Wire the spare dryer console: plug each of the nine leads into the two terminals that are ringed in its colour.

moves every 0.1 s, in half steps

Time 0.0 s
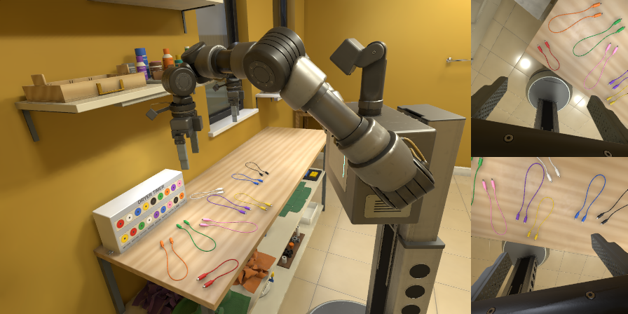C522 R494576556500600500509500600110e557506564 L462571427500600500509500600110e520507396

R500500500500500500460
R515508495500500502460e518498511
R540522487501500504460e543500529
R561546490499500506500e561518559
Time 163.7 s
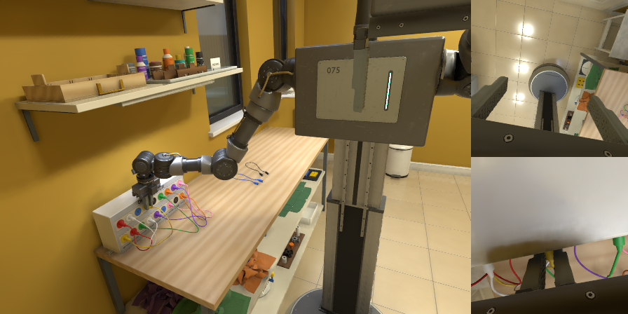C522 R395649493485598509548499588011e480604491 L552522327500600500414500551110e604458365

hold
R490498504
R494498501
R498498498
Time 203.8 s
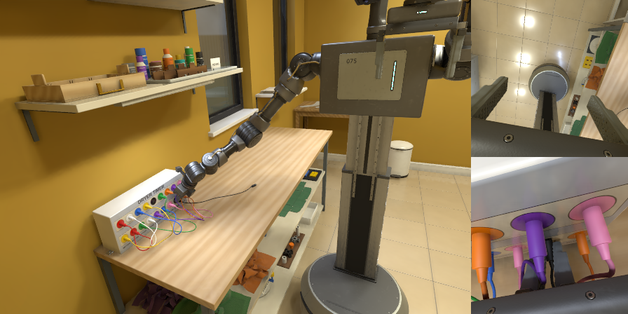C522 R415665532446579529548500588011e508595554 L589521393500600500414500552110e643458430

hold
R502498500500500500500
hold
hold
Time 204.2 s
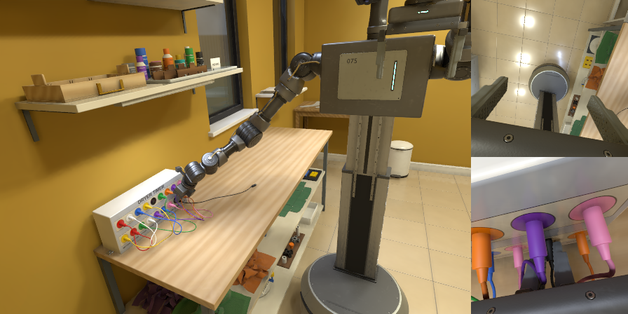C522 R415665532447579529548500588011e508595553 L590521393500600500414500552110e643458430

hold
R500500500
hold
hold
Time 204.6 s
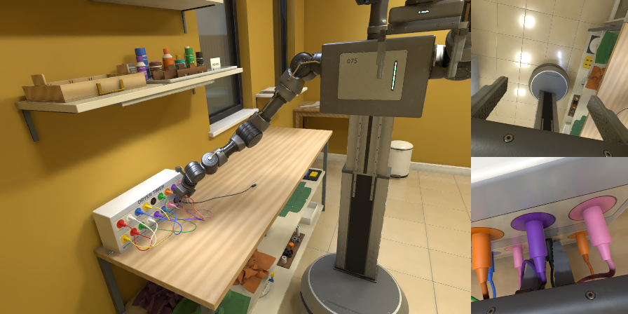C522 R415665532447579529548500588011e508595553 L590521393500600500414500551110e643458430

hold
R500500500500500500515
hold
hold
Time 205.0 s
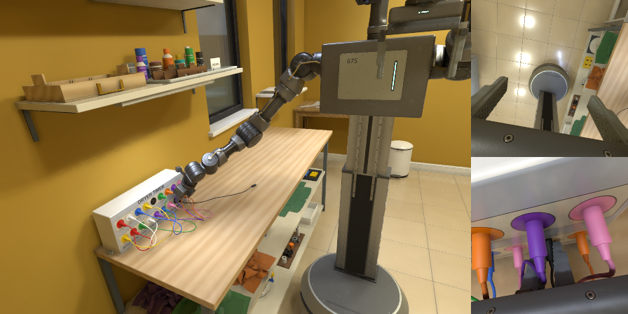C522 R415665532446579529548500588012e508595553 L590521393500600500414500551110e643458430

hold
hold
hold
R504494497
R520474488
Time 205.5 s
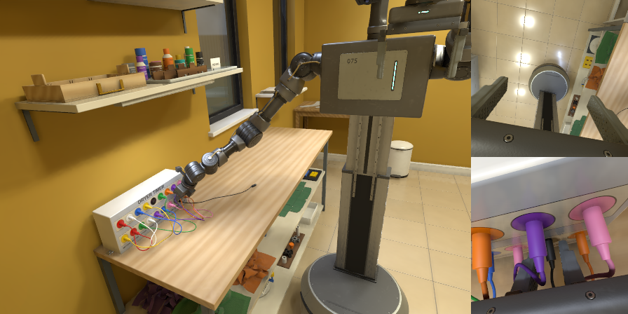C522 R416665532447579529548500588026e508595553 L590521392500600500414500551110e643458430

R539448479
R560422474
R572404472
R578398469
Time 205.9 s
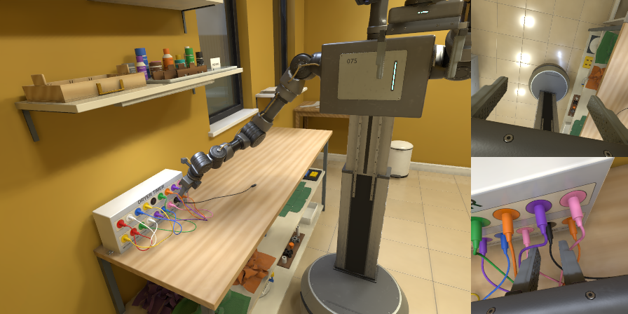C522 R427650527446579529547500588026e513598563 L590522393500600500414500552110e643458430

R582402470500498500500
R592422478500488500500
R606444488502474500500
R616478505502456498500
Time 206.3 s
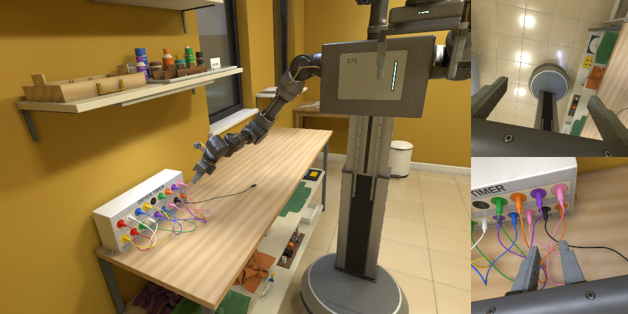C522 R446634522443579524539500592026e517599574 L589522392500600500414500552110e643458430

R620504516500446498500
R615516521500446500500
R603516519500450502500
R578514515500460500500
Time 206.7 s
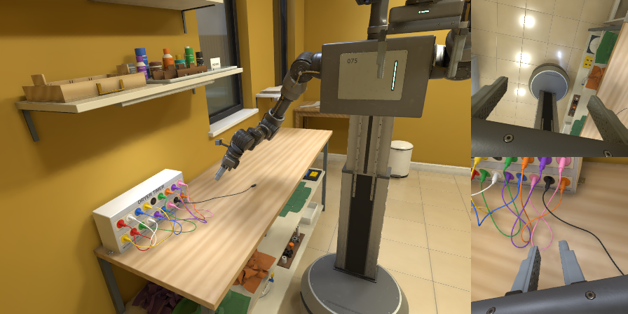C522 R469635525439579501502500600026e536601594 L590521393500600500414500551110e643458430

R555514511502472500500
R529508503502486500500
R508502501500494500500
hold
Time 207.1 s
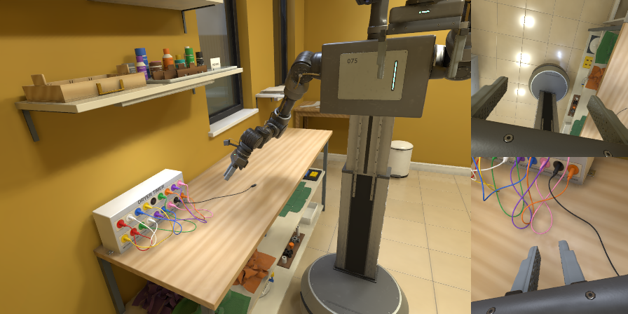C522 R476637526439579493488500599026e546603598 L590521392500600500414500551110e643458430

hold
hold
B505500500
B516500500
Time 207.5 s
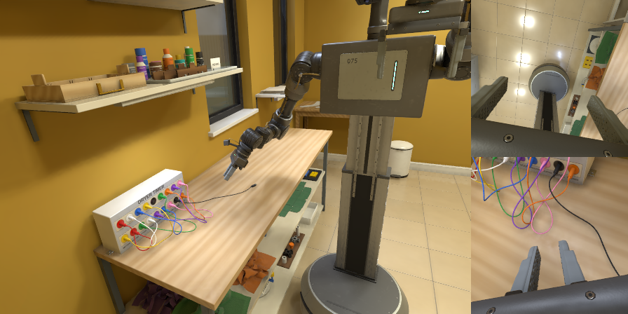C522 R476637526439579493488500599026e547603597 L590521392500600500414500552110e642458429

B531500500
B545500500
B553500500
B554500501
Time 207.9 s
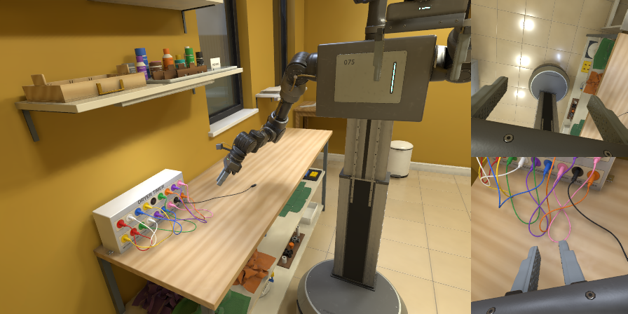C522 R467637511439579493488500599026e538603582 L580521377500600500414500552110e634458414

B551500501
B542500500
B528500500
B513500500
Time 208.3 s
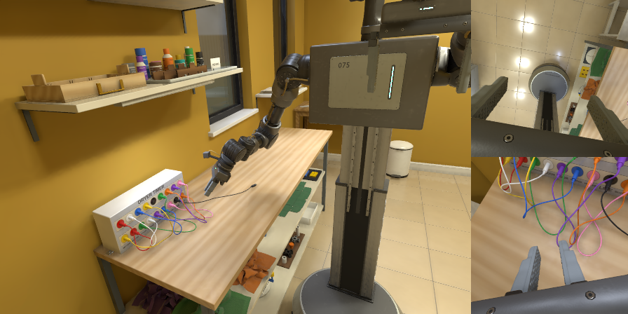C522 R457637494440579493489500599026e528603566 L570522360500600500414500551110e624458398

hold
hold
hold
hold
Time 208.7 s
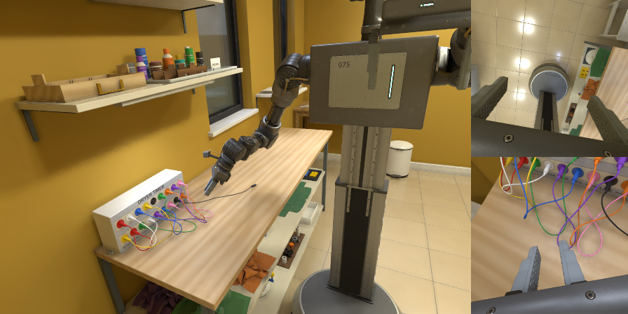C522 R458637495439579493488500599026e528603566 L571521362500600500414500551110e624458398

hold
hold
hold
hold
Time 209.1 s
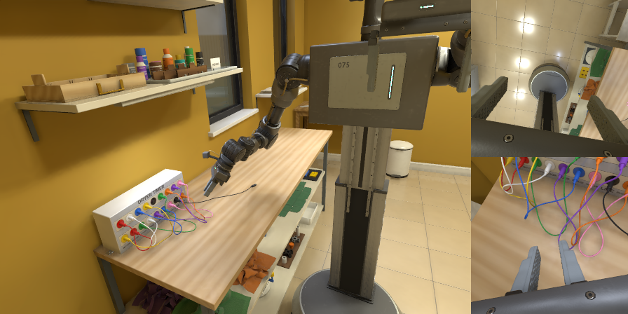C522 R457637494440579493488500599026e528603566 L570522360500600500414500551110e624458398

R515506526499520496500
R529518552499540492500
R540528579500560490500
R552534593498574486500
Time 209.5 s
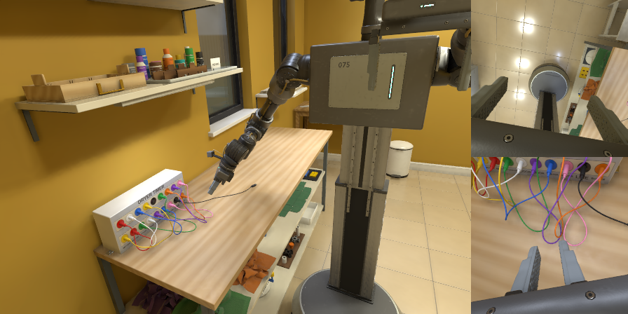C522 R462640504443582507513501599026e516593574 L571521361500600500414500551110e624458398

R560532601496582487500
R565532599494582487500
R565532599494582487500
R563534597492582487500
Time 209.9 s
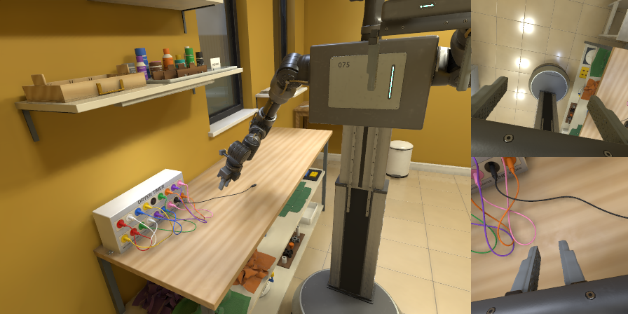C522 R474647524463587531565501576026e525594577 L571521361500600500414500551110e624458398

R563536595490582489500
R562536593488582492500
R562536593487582494500
R562534589487582496500
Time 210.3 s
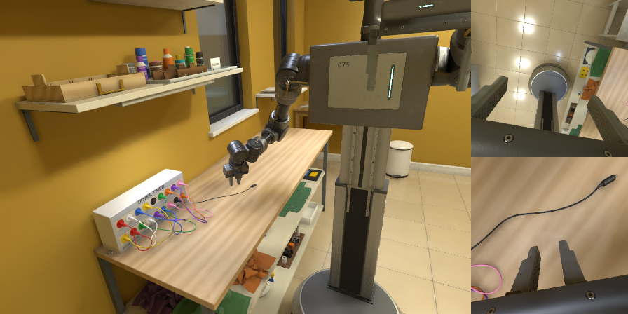C522 R487654544489592537596500526026e546600577 L570522361500600500414500551110e624458398

R564532589488582498500
R561532587488582500500
R559534587488580504500
R557534586488580504500
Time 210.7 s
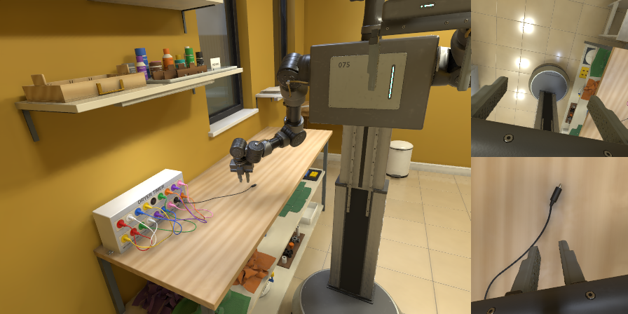C522 R499661562509595528595500469026e564605568 L571521361500600500414500551110e624458398

R552532578489574506500
R546528571491568506500
R538524556495554505500
R529518540497538505500
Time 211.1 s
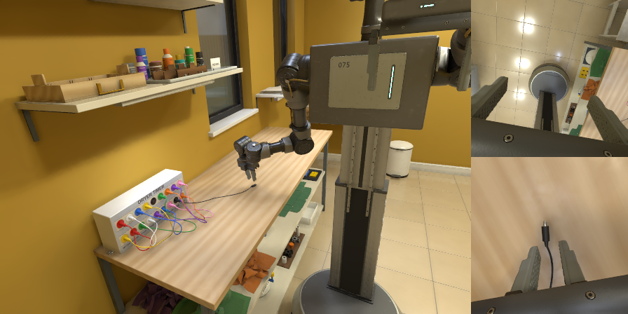C522 R509666576516598515570500428026e570611555 L571521361500600500414500551110e624458398

R516510522498520502500
hold
hold
hold
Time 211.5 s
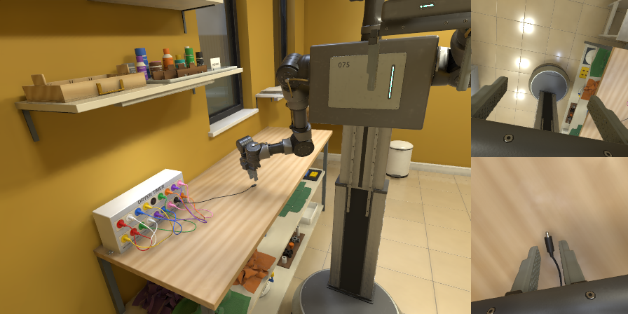C522 R511667579516598513563500422026e570611553 L571521361500600500414500551110e624458398

R500516500
R498532500500502500500
R498542498500504500500
R496544501502504502500
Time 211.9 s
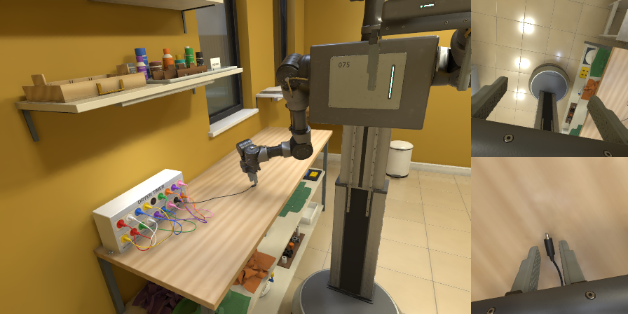C522 R510673579516598512562500422026e567614547 L571521361500600500414500551110e624458398

R498538500502504502500
R500526500500502500500
R500512500
hold
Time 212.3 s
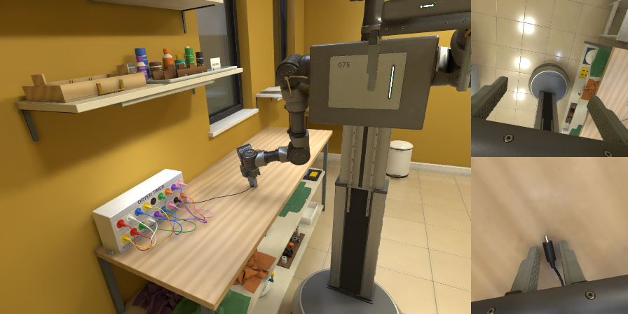C522 R510678579516598512561500421026e563616541 L571522360500600500414500551110e624458398

hold
hold
hold
R500502500500500500473
hold
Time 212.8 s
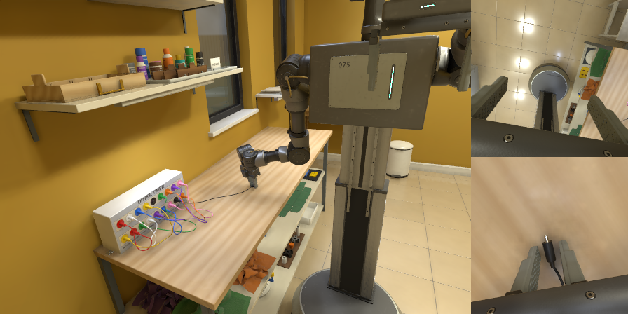C522 R510678579516598512561500421027e563616541 L571522360500600500414500551110e624458398

hold
hold
hold
hold
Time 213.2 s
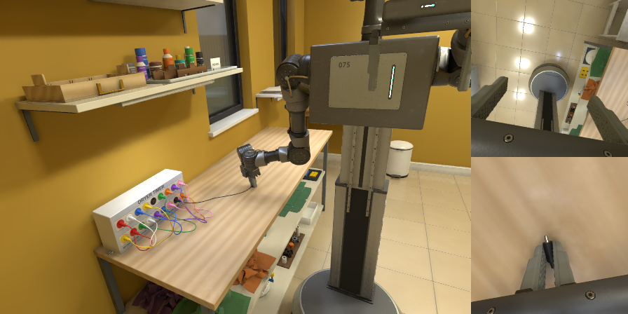C522 R510678579516598512561500421011e563616541 L571522360500600500414500551110e624458398

R496484499
R493454497500498500500
R475432482500486500500
R446430454498466500500
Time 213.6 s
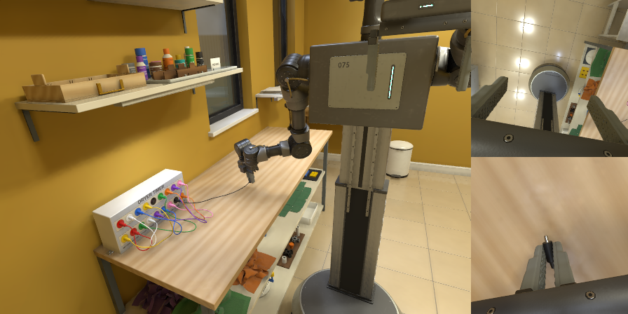C522 R506669576515598514566501425011e566613551 L571521361500600500414500551110e624458398

R423444430498452500500
R409458418498444500500
R403466415498442500500
R398470414498442500500
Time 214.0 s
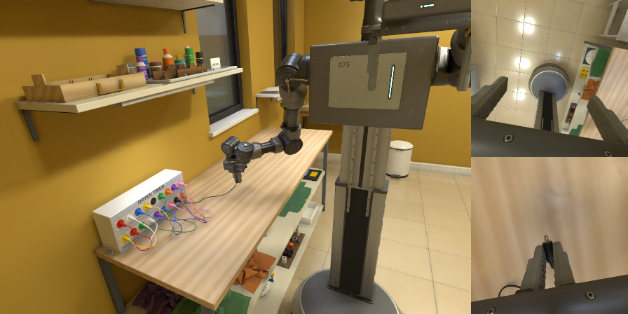C522 R487660560509598518590500457011e556610559 L571522360500600500414500551110e624458398

R401470415498442500500
R401468415498442500500
R403468415498442500500
R403470415498442500500
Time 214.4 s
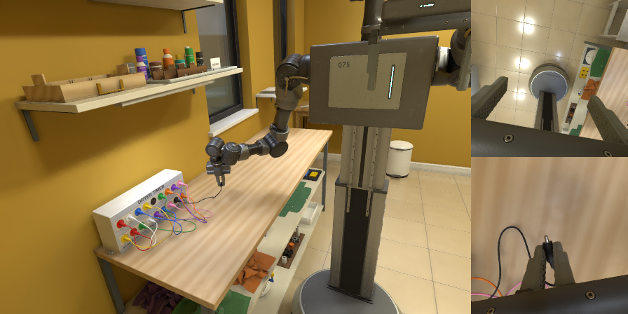C522 R467654542501598519600499497011e538611555 L571521361500600500414500551110e624458398

R400470413498442502500
R403468415500442502500
R403468417500442502500
R403468417498442500500
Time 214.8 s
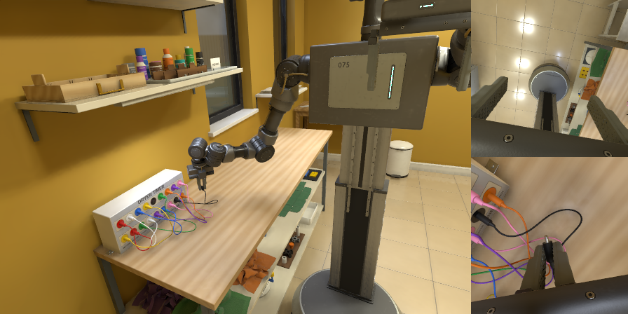C522 R446648525493598518592500539011e520611543 L571521361500600500414500551110e624458398

R405470415498442500500
R404470413500442502500
R403470415500444502500
R401472417498444500500
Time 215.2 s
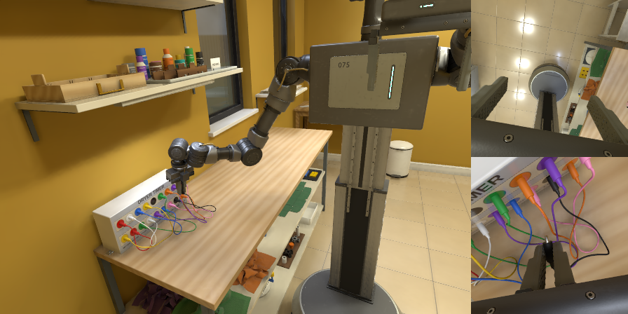C522 R425642507486598514569499573012e505607527 L571522361500600500414500551110e624458398

R403488429498448500500
R409514454498460502500
R426534482498476502500
R450540502
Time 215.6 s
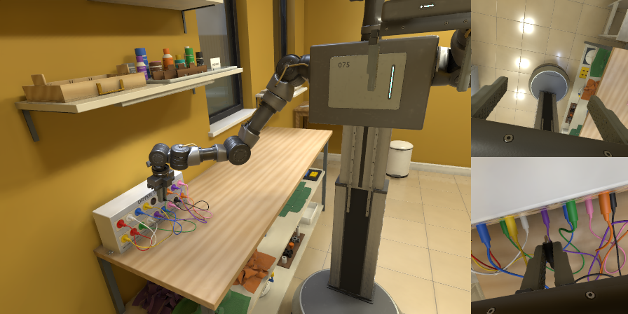C522 R408645499484598509548500588012e493598512 L571522360500600500414500551110e624458398

R473532511500498502500
R491518510
hold
hold
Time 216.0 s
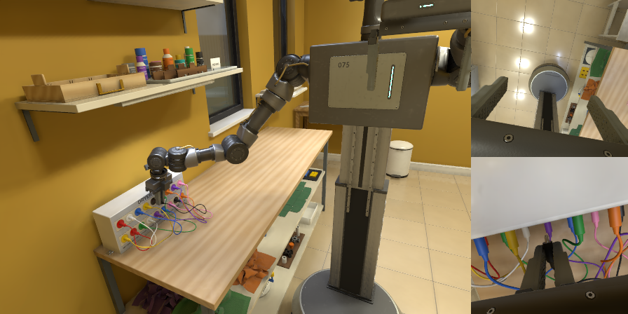C522 R406648500483598509548500588011e491597511 L571521361500600500414500551110e624458398

hold
hold
hold
R494500503500500498500
R487502506499500496500
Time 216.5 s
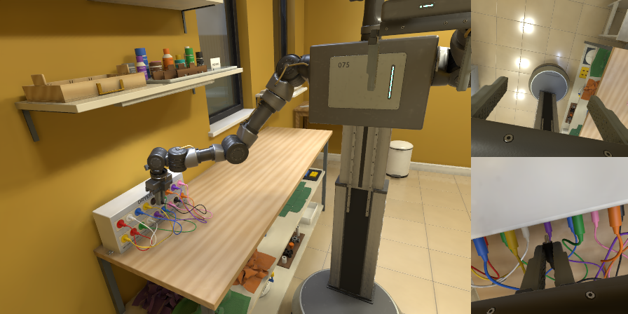C522 R405649500484598509548500588011e490596511 L571521361500600500414500551110e624458398

R485500507
R485500507
R487498508
R487498508
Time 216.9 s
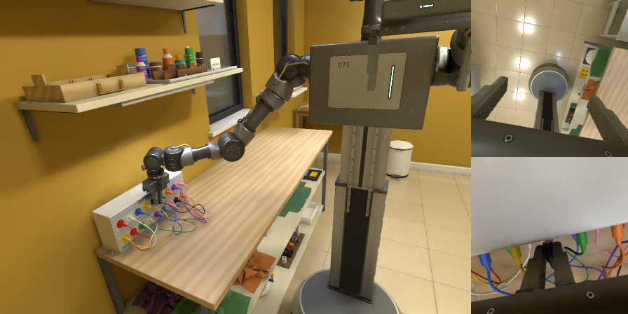C522 R402649502485598509548500588011e487593511 L571522361500600500414500551110e624458398

R489498506
R489498506
R487498508
R485498509
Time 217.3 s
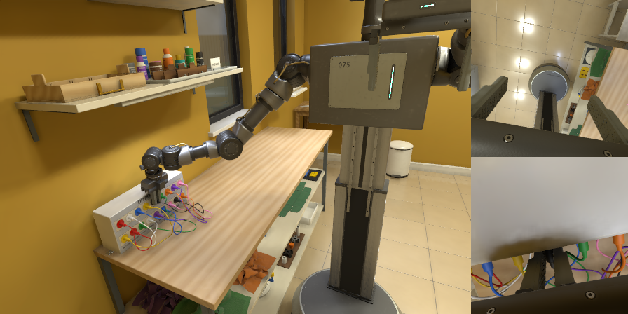C522 R401649502486599508548499588011e485591510 L571521360500600500414500551110e624458398

R484498511
R482498511
R483498509
hold
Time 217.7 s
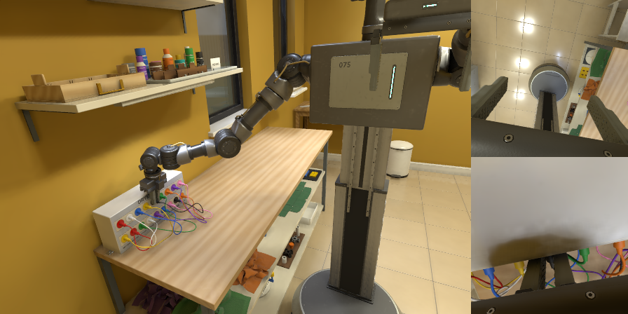C522 R400649503486599508548499588011e483589510 L572522360500600500414500551110e624458398

R489498506
R492498503
R498498500
R502498500
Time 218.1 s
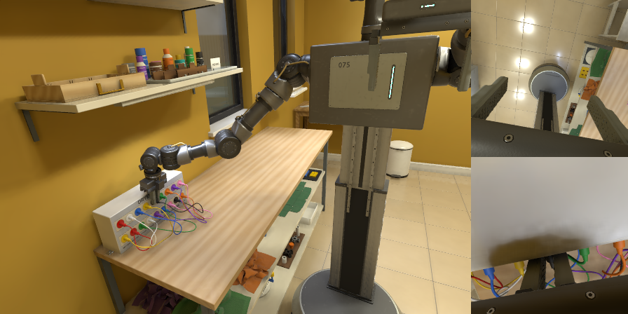C522 R400649503486599508548499588011e484590510 L571522360500600500414500551110e624458398

hold
hold
hold
R502498502500500500515
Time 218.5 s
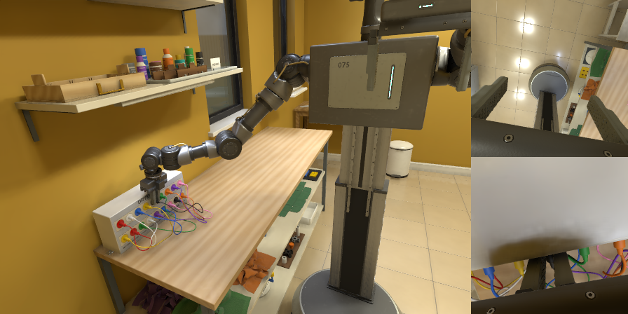C522 R400649503485598508548500588011e485591510 L570522361500600500414500551110e624458398

hold
hold
R502498500
R507484495
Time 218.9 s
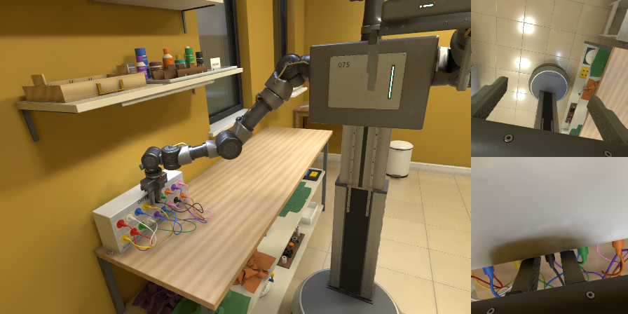C522 R400649503485598508548500588026e485591510 L571521361500600500414500551110e624458398

R518460485
R531436466503500506500
R540420438509500515500
R546420413512500522500
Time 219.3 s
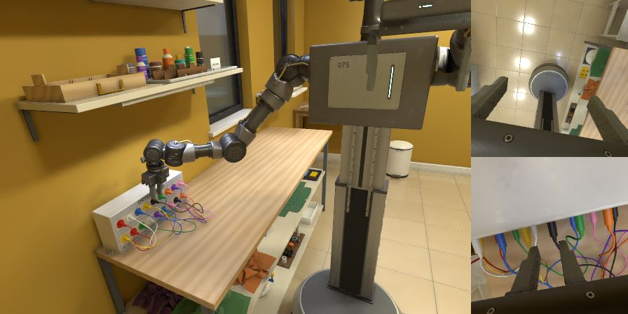C522 R405637496480597511548500588026e489596512 L570522361500600500414500551110e624458398

R548424399515498528500
R547430393515498530500
R545432391515498530500
R542436398515500530500
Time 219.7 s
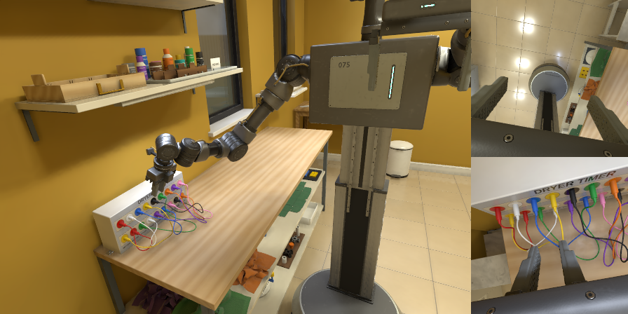C522 R415622475460589521547500588026e488594516 L571522361500600500414500551110e624458398

R539440406515500528500
R532450424512500522500
R525460441509498517500
R514474463504500510500
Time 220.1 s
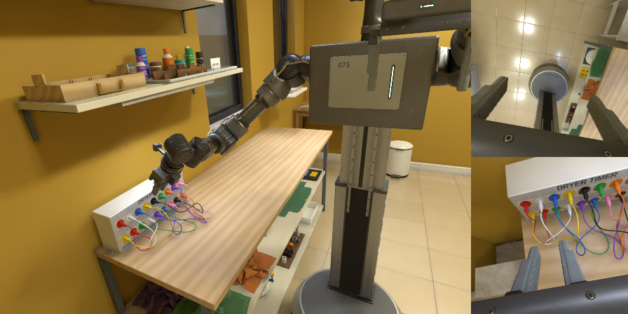C522 R422611458445579529546500589026e479585512 L571522360500600500414500551110e624458398

R505486483501500504500
hold
hold
hold
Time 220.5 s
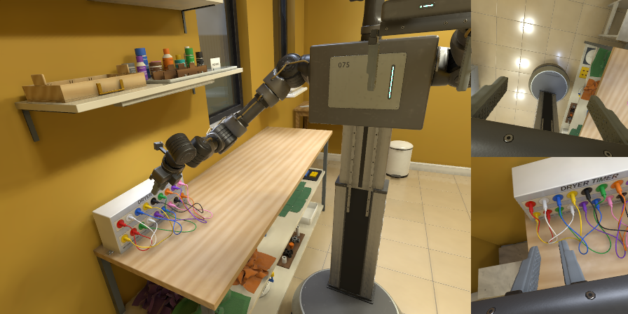C522 R422609456444578529546500589026e479584510 L571521361500600500414500551110e624458398

R500500500500500500540
R500500500500500500540
R500500500500500500540
R500500500500500500540
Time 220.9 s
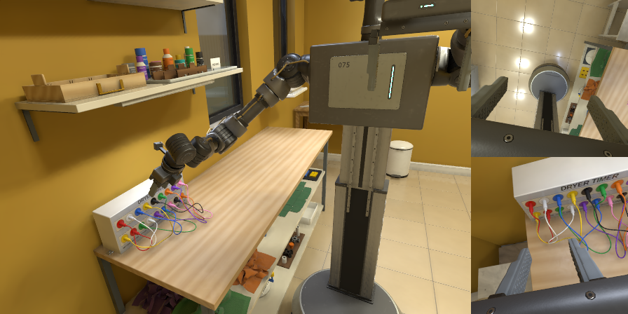C522 R422610456444578529546500589059e479584510 L571522361500600500414500551110e624458398

R500500502500500500540
R500500500500500500536
R502498500
R502498500
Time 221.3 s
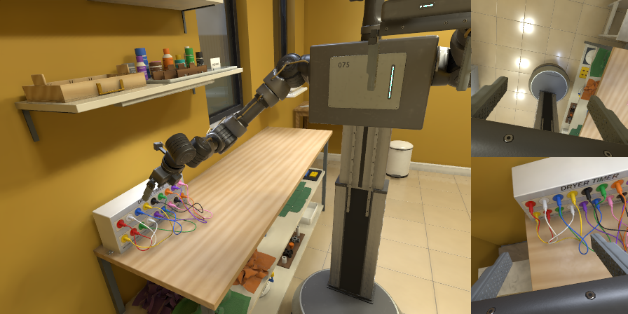C522 R422610456444578529546500589109e479584510 L571521361500600500414500551110e624458398

hold
hold
hold
hold
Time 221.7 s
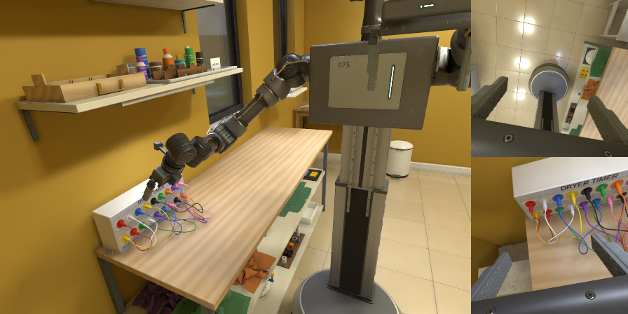C522 R422610456444578529546500589109e479584510 L571521361500600500414500551110e624458398

R500500500
hold
hold
hold
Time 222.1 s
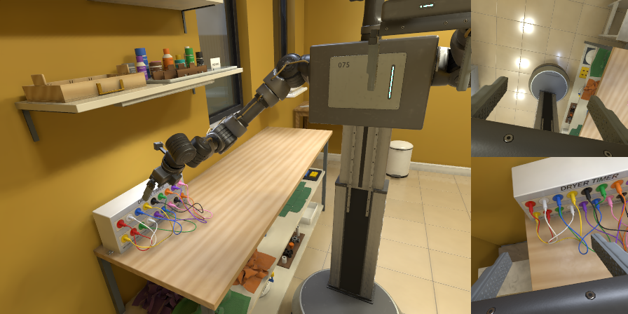C522 R422610456444578529546500589109e479584510 L571521361500600500414500551110e624458398

done
